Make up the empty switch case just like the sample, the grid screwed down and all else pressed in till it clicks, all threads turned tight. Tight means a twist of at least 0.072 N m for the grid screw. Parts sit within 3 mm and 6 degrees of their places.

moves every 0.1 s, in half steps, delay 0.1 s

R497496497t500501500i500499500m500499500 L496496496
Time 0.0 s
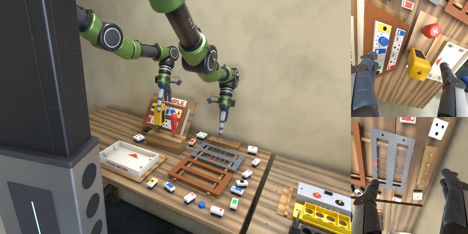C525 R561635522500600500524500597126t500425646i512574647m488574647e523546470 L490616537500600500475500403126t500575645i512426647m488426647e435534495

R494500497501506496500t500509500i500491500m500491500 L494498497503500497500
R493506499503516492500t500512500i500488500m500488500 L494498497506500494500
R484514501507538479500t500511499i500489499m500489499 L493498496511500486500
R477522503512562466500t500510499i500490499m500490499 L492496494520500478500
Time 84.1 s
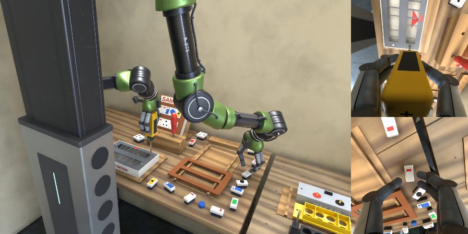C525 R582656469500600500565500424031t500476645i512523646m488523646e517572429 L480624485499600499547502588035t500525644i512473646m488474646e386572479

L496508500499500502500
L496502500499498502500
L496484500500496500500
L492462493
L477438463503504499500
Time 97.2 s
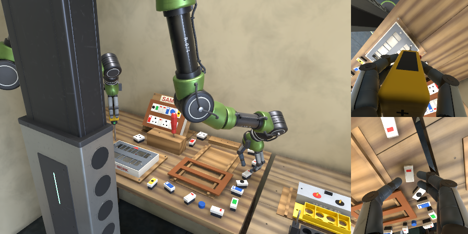C525 R582656469500600500565500424031t500476645i512523646m488523646e517572429 L435618510501600496474505596035t500524643i512472646m488472647e361561457

hold
hold
hold
hold
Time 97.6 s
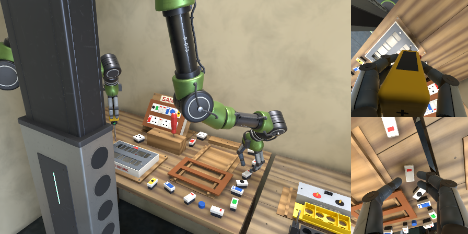C525 R582655469500600500565500424031t500476645i512523646m488523646e517572429 L435619510502600496474505596035t500524643i512472646m488472647e361561457

hold
hold
L498504499
L497508501
L497514501
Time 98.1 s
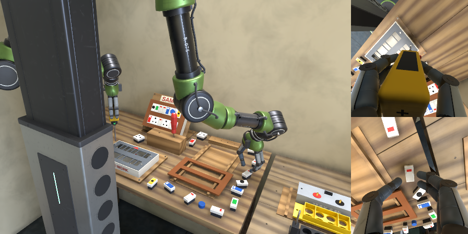C525 R582655469500600500565500424031t500476645i512523646m488523646e517572429 L435619510502600496474504596035t500524643i512472646m488472647e361561457

L497516501
L498518499
L498520499501500498500
L498518499
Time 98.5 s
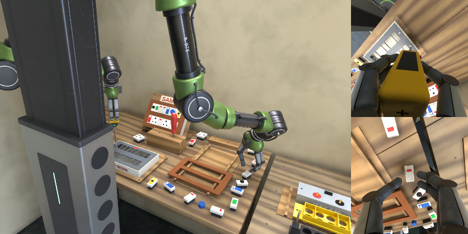C525 R582655469500600500565500424031t500476645i512523646m488523646e517572429 L435622510502600496474505596035t500524643i512472646m488472647e362561457

L497516498
L497516498
hold
hold
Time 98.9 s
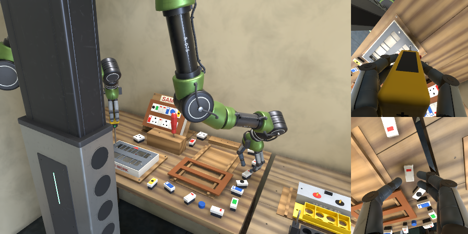C525 R582655469500600500565500424031t500476645i512523646m488523646e517571429 L435623510503600496474504596035t500524643i512472646m488472646e362561457

L496516500
hold
hold
L497516498
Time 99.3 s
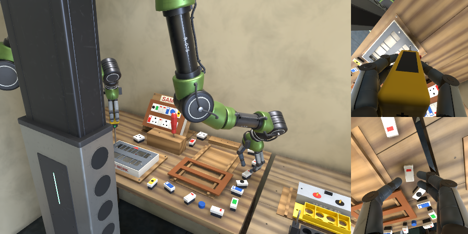C525 R582656469500600500565500424031t500476645i512523646m488523646e517572429 L435623510503600496474504596035t500524643i512472646m488472646e362561457

hold
hold
L496516500
hold
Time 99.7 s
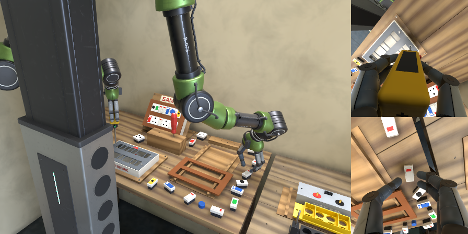C525 R582656469500600500565500424031t500476645i512523646m488523646e517572429 L435623510503600496474504596035t500524643i512472646m488472646e362561457

L496516500
hold
L497516498
hold
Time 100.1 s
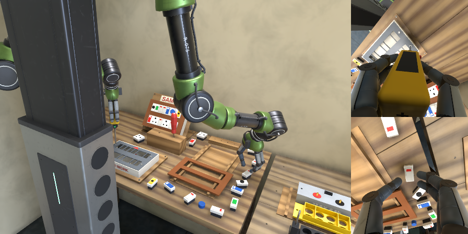C525 R582656469500600500565500424031t500476645i512523646m488523646e517572429 L435623510503600496474504596035t500524643i512472646m488472646e362561457

L497516498
hold
L496516500
hold
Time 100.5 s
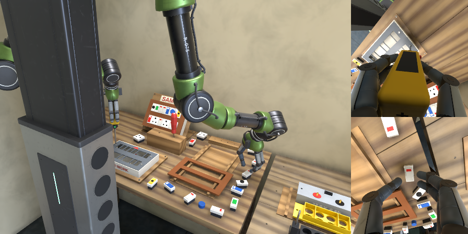C525 R582655469500600500565500424031t500476645i512523646m488523646e517572429 L435623510503600496474504596035t500524643i512472646m488472646e362561457

hold
hold
hold
hold
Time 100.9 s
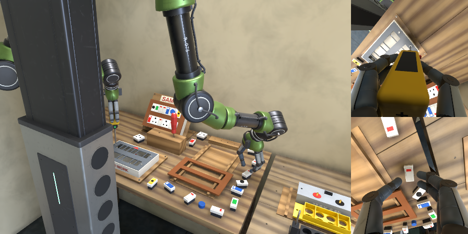C525 R582655469500600500565500424031t500476645i512523646m488523646e517572429 L435624510502600496473504596035t500524643i512472646m488473646e362561457

hold
hold
L498510499497500501500
L498504499497498501500
L498488499
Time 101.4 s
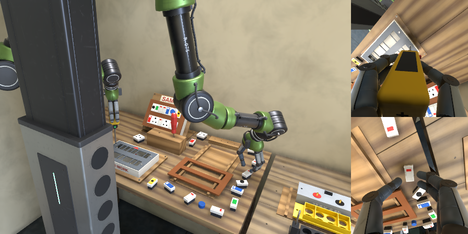C525 R582655469500600500565500424031t500476645i512523646m488523646e517572429 L435624510503600496472504596035t500524643i512472646m488473646e362561457

L505468503500504500500
L538448518503524502500
L578430537508544502500
L617422553511560502500
